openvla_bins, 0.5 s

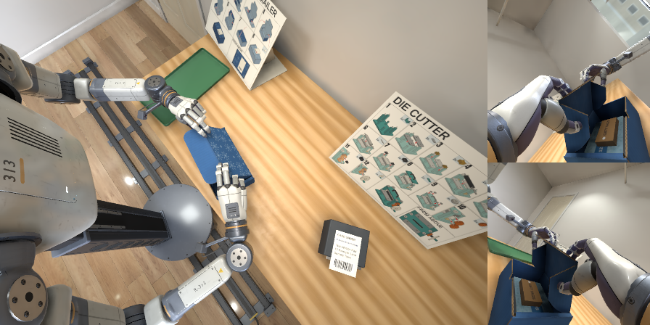R -54 43 658, -8 -61 78, -13 -77 -62, 61, tips 13 10 125, 24 90 125, 6 83 125, -10 40 62, -21 39 57. L -134 -98 708, 67 67 32, -36 -8 93, 67, tips 15 -6 125, 24 -88 126, 6 -87 125, -10 -40 66, -22 -39 59. Base. Camera 798, -7 -31 -95

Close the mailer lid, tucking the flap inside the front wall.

118 139 143 128 107 66 168 128 128 128 128 128 128 128 128 128 128 128 128 128 128 128 118 139 143 129 152 189 122 128 125 128 128 129 128 128 130 128 128 128 126 129 128 126 128 128 128
